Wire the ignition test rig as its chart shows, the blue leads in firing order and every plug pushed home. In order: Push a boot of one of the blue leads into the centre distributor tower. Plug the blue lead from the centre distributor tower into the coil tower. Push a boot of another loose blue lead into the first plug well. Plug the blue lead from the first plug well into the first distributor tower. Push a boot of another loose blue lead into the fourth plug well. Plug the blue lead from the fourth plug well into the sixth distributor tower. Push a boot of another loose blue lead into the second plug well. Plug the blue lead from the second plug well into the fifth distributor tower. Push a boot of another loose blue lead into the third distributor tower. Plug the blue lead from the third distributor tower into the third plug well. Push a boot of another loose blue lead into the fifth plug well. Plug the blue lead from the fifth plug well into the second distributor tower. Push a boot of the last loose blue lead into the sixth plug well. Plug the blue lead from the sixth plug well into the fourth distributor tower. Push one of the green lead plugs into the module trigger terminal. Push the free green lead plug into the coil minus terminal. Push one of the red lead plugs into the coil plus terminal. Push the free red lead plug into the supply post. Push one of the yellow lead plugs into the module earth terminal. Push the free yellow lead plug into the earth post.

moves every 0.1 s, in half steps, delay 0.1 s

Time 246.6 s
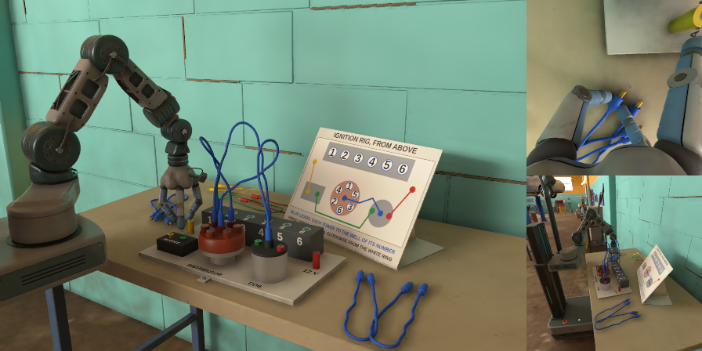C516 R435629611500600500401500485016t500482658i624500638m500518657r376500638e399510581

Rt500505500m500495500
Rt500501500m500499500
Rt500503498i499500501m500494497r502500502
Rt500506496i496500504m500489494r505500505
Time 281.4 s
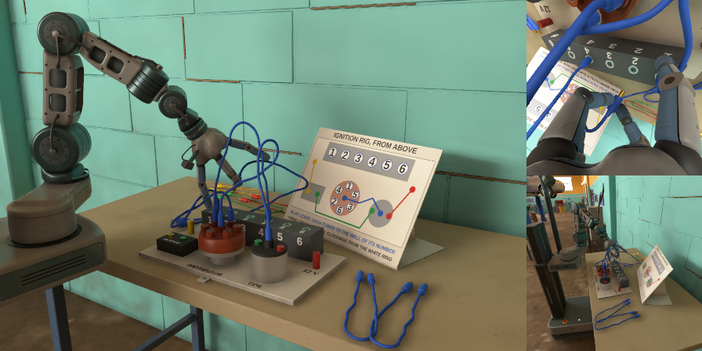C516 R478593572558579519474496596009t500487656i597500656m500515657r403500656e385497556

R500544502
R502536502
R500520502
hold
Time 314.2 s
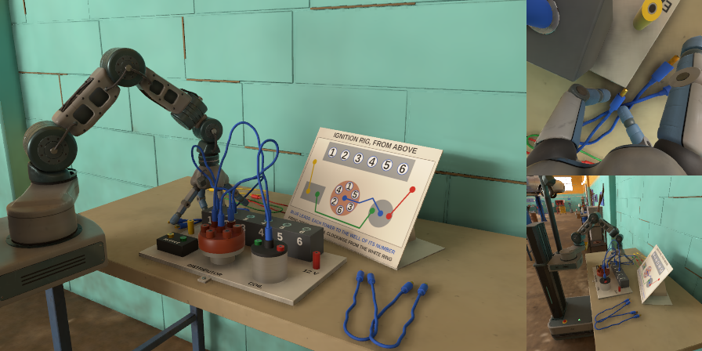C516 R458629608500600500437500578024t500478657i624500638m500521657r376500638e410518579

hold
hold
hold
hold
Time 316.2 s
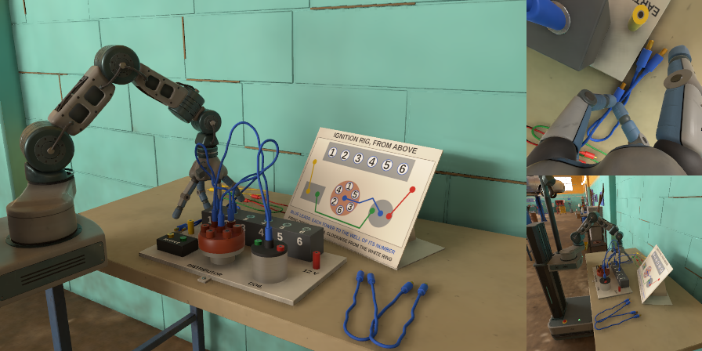C516 R457622609500600500437500578000t500491656i612500647m500508655r386500646e406516579

Rt500502501
Rt500504500m500496501
Rt500505500m500495500
Rt500505500m500494499
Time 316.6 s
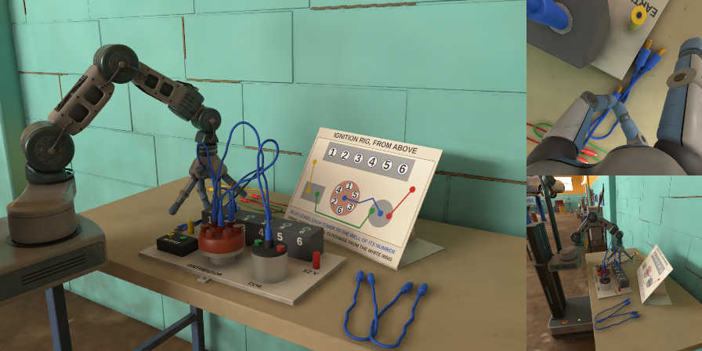C516 R457622609500600499437500578000t500493658i624500639m500509659r376500639e406516579

Rt500503499m500496498
Rt500507496i499500501m500489494r501500501
Rt500510494i496500504m500484491r504500504
Rt500512493i493500506m500481489r507500506
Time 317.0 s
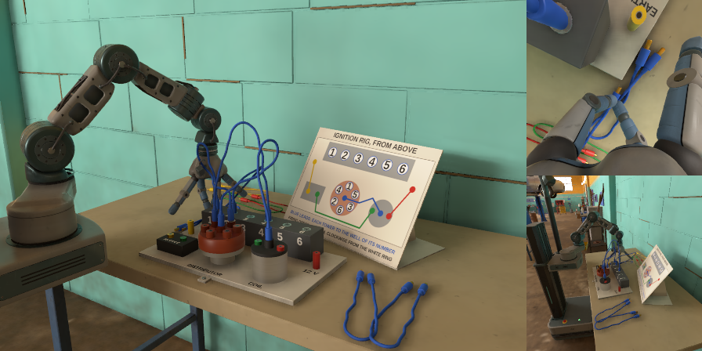C516 R457622609500600500437500578000t500494658i623500639m500508659r377500639e406516579

Ri493500506m500481490r507500506
Ri493500506m500482490r507500506
Ri493500505r507500505
Ri493500505r507500505
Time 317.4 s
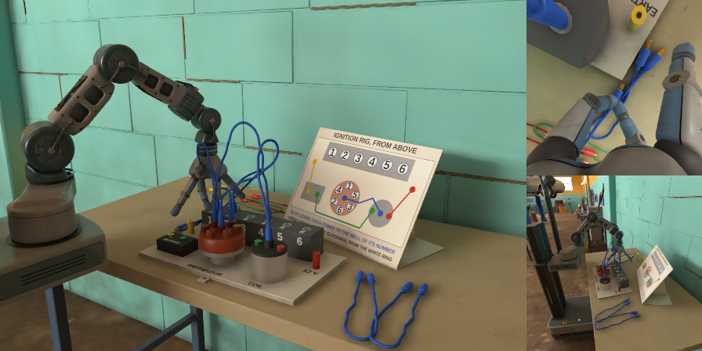C516 R457622609500600500437500578000t500494658i615500646m500508659r385500646e406516579

Ri494500504r506500504
Ri493500504r507500505
Ri494500504r506500504
Ri494500503
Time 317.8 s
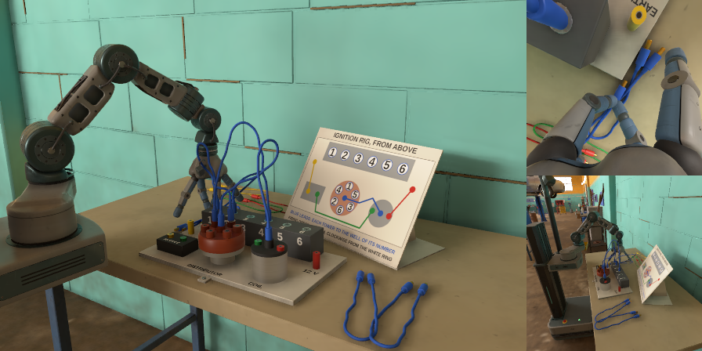C516 R457622609500600500437500578000t500494658i607500651m500508659r393500651e406516579

Ri495500503r500500499
Rr500500499
Ri496500502r501500501
Rr506500503
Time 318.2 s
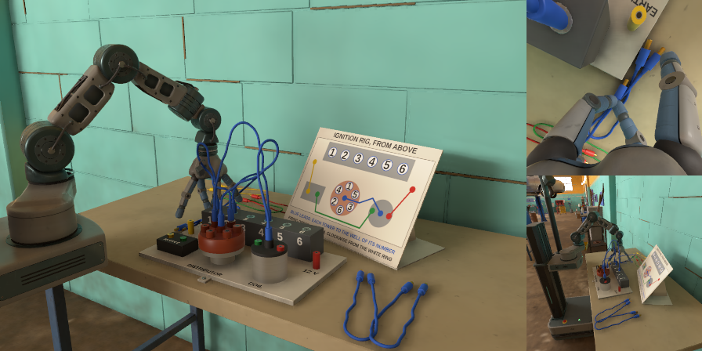C516 R457622609500600500437500578000t500494658i602500654m500508659r394500652e406516579

hold
Ri498500501r501500500
Ri498500501r502500501
Rr503500501
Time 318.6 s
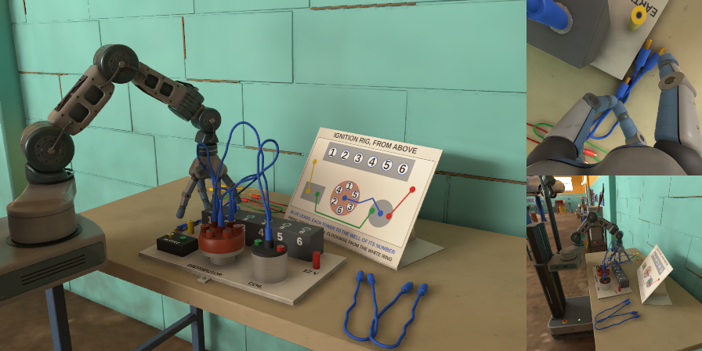C516 R457622609500600500437500578000t500494658i599500655m500508659r399500654e406516579

hold
hold
hold
hold
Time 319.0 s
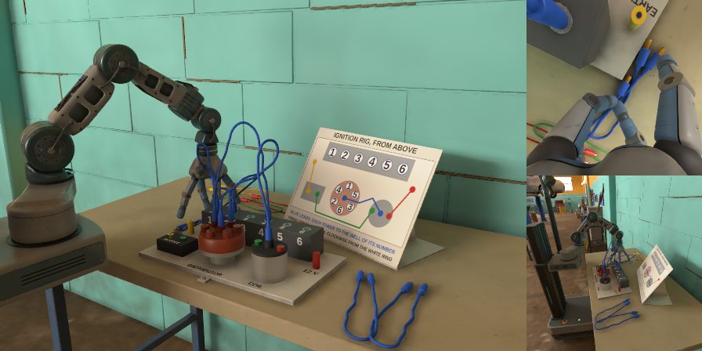C516 R457622609500600500437500578000t500494658i598500656m500508659r403500656e406516579

hold
hold
hold
hold
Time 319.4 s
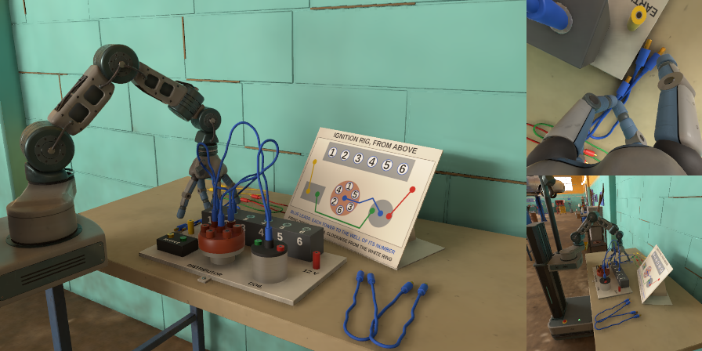C516 R457622609500600500437500578000t500494658i598500656m500508659r403500656e406516579

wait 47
R488494497500504500500
R474486495500508500500
R459480492500510500500
R449476489500516502500
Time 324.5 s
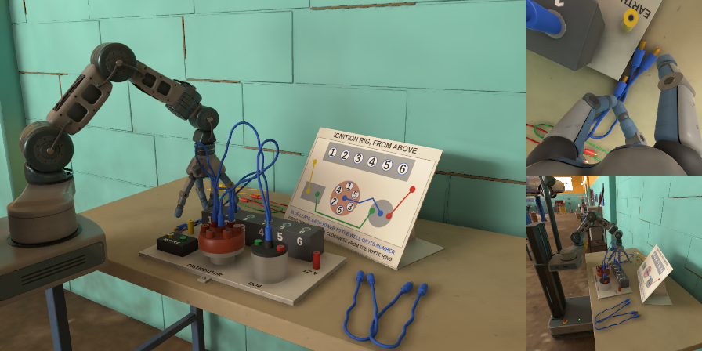C516 R453620608500600500441500580000t500494658i598500656m500508659r402500656e402513577

R441472486499528510500
R435470485496538516500
R431468483494546521500
R427468482491552527500
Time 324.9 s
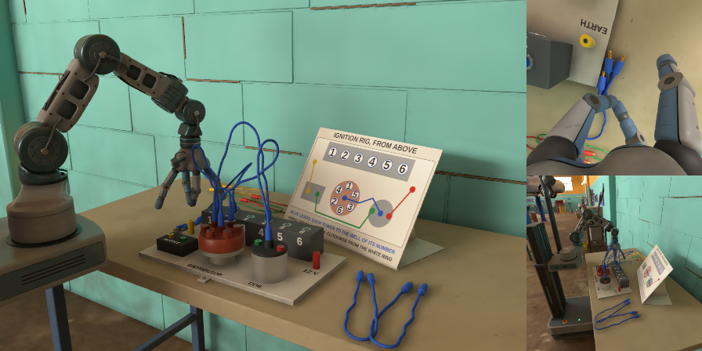C516 R440614605493600499460498592000t500494658i598500656m500508659r402500655e394508573

R434474479490556539500
R448484476491556547500
R468502481493544544500
R483518486497526532500
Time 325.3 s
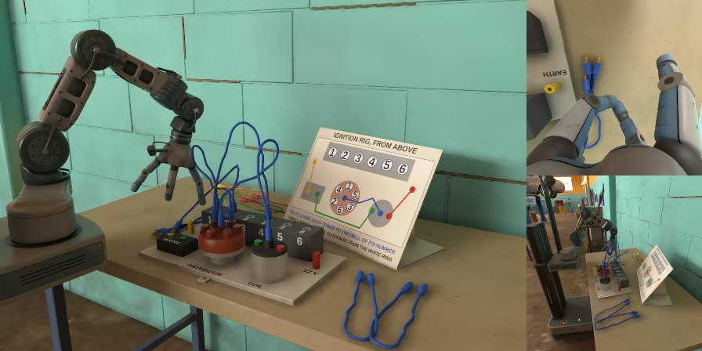C516 R427609601466594501499499600000t500494658i598500656m500508659r402500655e400508570

R493530493500512518500
R500532498
R502528498
R500524500
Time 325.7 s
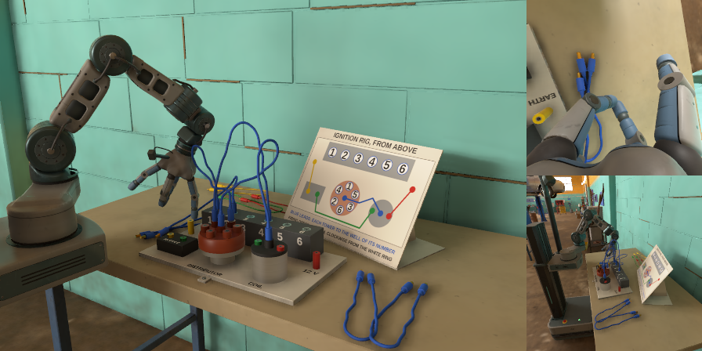C516 R425615600456590503508500600000t500494658i598500656m500508659r402500655e407511571

R500514500
hold
R500500500
hold
hold
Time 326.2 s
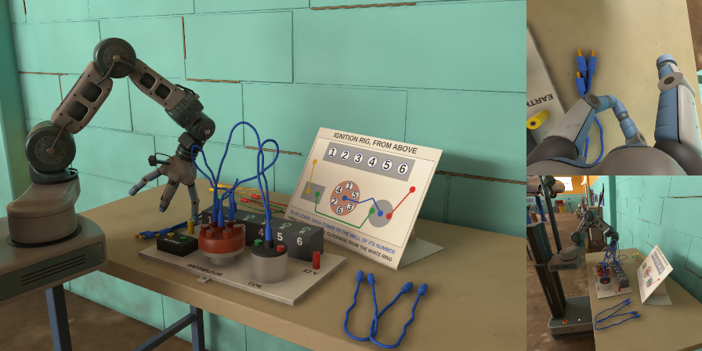C516 R425617600456590504508500600000t500494658i598500656m500508659r402500655e408512571

hold
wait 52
R502484498500502500500
R500468496
R490456485500504500500
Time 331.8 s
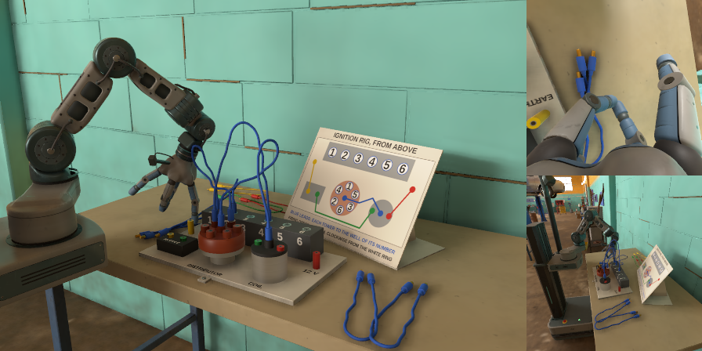C516 R425615600457590504509500600000t500494658i598500656m500508659r402500655e406510570

R477452473500506500500
R455466453
R438486437
R429496432e429478464
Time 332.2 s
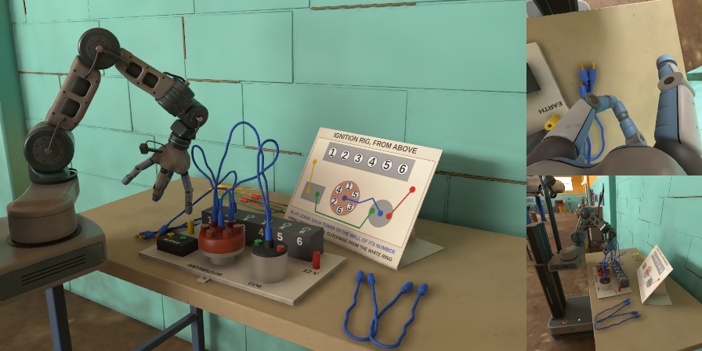C516 R418607592457590506512499599000t500494658i598500656m500508659r402500655e395504564

R429498432e431484469
R436508439e444488474
R449522450t500500499i503500498m500498498r497500499
R469536469i513500492m500499498r487500493
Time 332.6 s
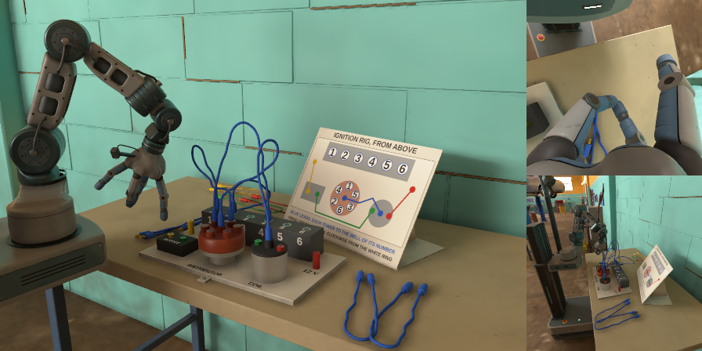C516 R404608579457590506512499599000t500494658i598500656m500508659r402500655e383501558

R485546486t500500499i518500489r482500489
R490544499t500503498i517500489m500495497r483500489
R485536505t500504498i508500495m500493497r492500494
R476522514i501500499m500493497r499500499
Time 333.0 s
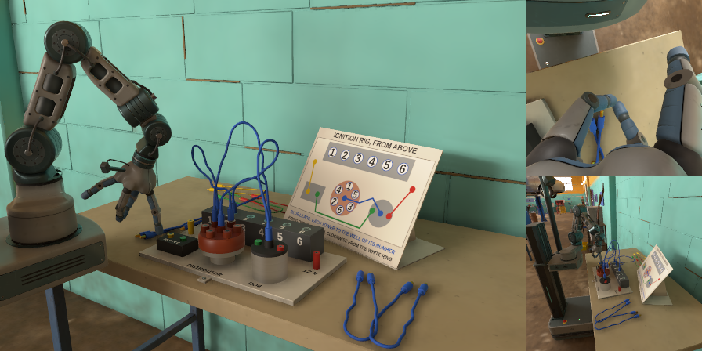C516 R400617576456590505511500599000t500493658i615500646m500509658r385500645e387503559

R472508521i497500502r503500502
R467500529t500503498
R462498532i497500502m500494497r502500502
R462500538r502500502
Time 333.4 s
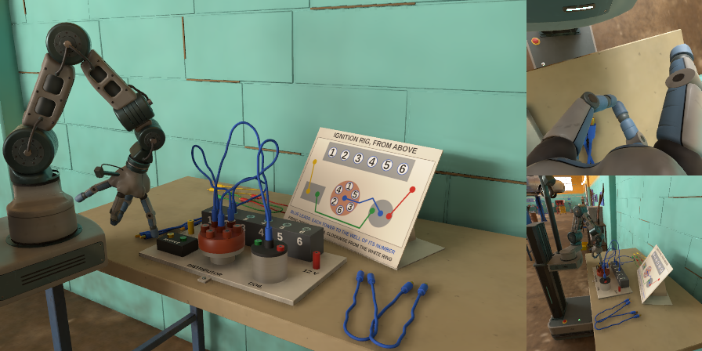C516 R394619581457590505511500599000t500493658i613500646m500508658r386500646e384502560

R463500542m500495497
R463500544t500503498r502500501
R463500546
R467498547
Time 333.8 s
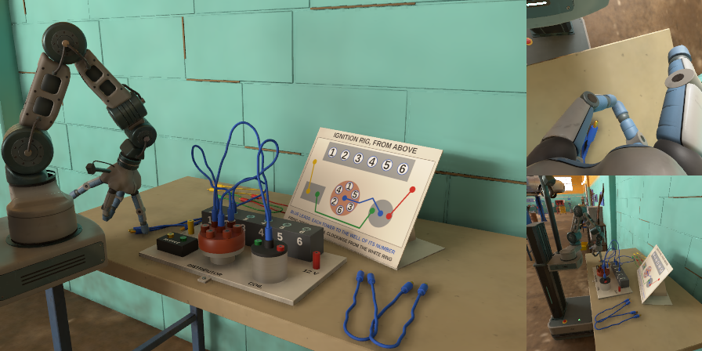C516 R387619589457590505511500599000t500493657i612500648m500508658r388500648e381502563

R473492545t500502499
R487476527m500496497
R499462506
R503458494
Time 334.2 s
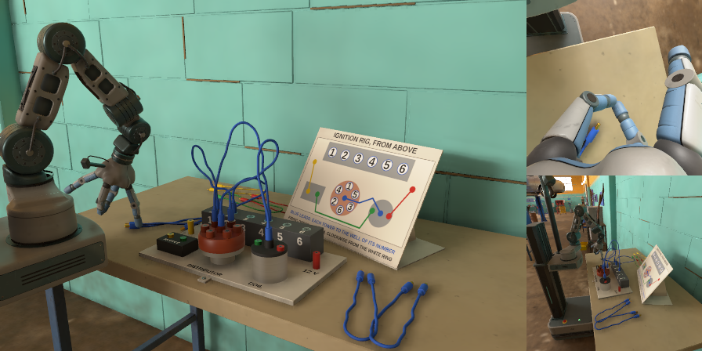C516 R381616598457590505511500599000t500492657i612500648m500508658r389500648e376501564

R503464494500500502500
R502480498
hold
R500500500
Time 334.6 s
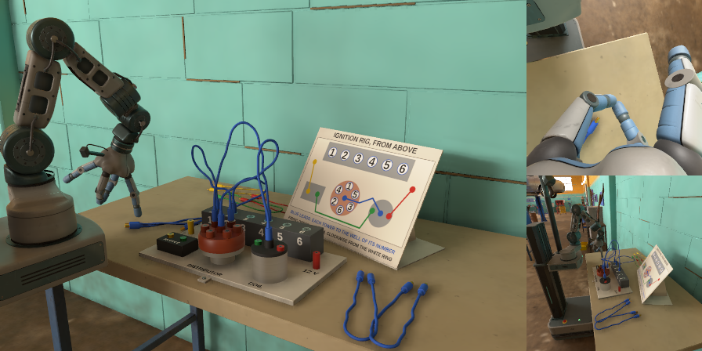C516 R382610597457590505511500599000t500492657i612500648m500508657r389500648e374500562

hold
hold
R516502498501494494500t500502499m500496498
R536504498503486486500t500497499i503500498m500501499r497500498
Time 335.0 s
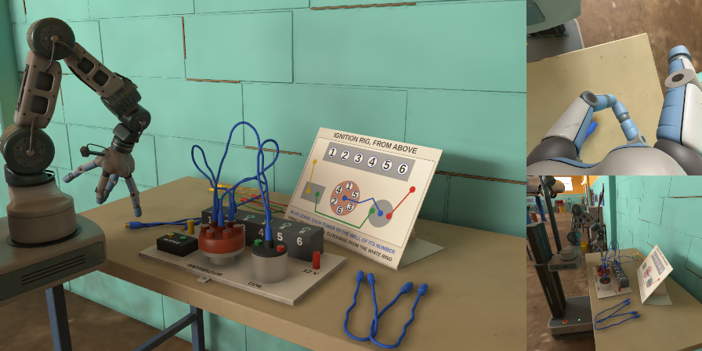C516 R383610597458590504510500600000t500492657i612500648m500508657r389500648e374500562

R561506496504478478500t500488500i508500494m500511500r492500495
R579508494503472472500t500483500i511500492m500516500r488500491
R587510493501468470500t500486501i510500492m500515501
R587512493501466470500t500493501m500509501r494500495e499510508
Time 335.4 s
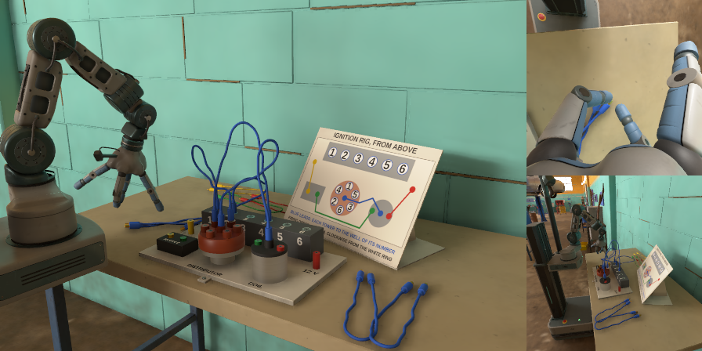C516 R399612596474596500490497599025t500477657i622500640m500521657r379500641e374500563

R583516493501468472500t500499500m500503500
R577520490503472476500
R573526490502476482500t500501500m500499500
R568528489503480486500t500501500
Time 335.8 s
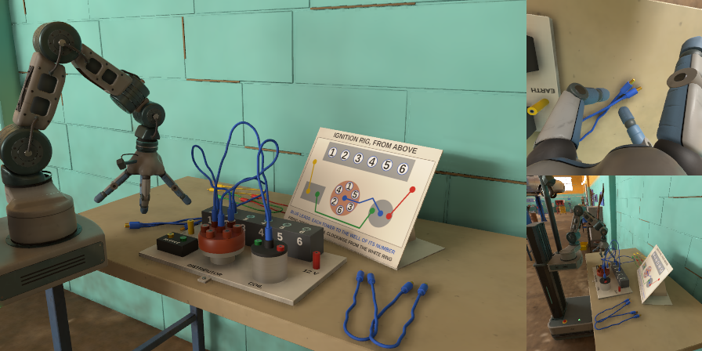C516 R414615594488599498471498596029t500476657i624500638m500524657r376500639e377502565

R564530489503480486500
R562530488503480486500t500501500m500499500
R551524489503484488500t500501500m500499500
R539518492501488492500
